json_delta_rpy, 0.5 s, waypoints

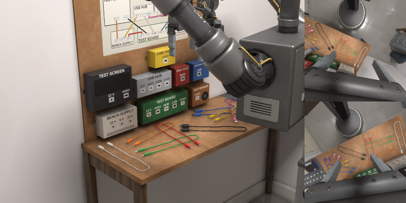R 390 -89 346, -12 5 -99, 39 92 0, 87. L 355 154 430, 0 0 -100, 0 100 0, 110. Base. Camera -485 1358 780, 59 -73 -35, -78 -63 -2

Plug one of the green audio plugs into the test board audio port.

{"right": {"position": {"x": 51.2, "y": 92.0, "z": -107.7}, "rotation": {"roll": 4.5, "pitch": 9.9, "yaw": -32.4}, "grip": 0.18}, "left": {"position": {"x": 0.5, "y": -0.9, "z": 0.2}}}
